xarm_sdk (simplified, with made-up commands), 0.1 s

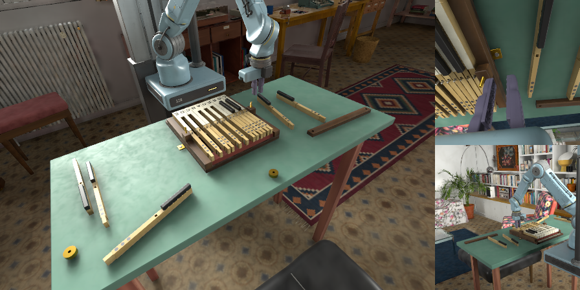R 510 146 109, -1 0 -100, 1 100 0, 16. Base. Camera 1089 -361 479, -68 37 -63, 53 85 -8
arm.set_servo_cartesian([509.9, 146.1, 109.0, -179.8, -0.4, 179.4])
arm.set_gripper_position(193)
base.move(0.0, 0.0, 0.0)

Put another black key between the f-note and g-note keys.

arm.set_servo_cartesian([518.1, 196.1, 91.2, -179.9, -0.3, 179.0])
base.move(0.0, -0.1, 0.0)
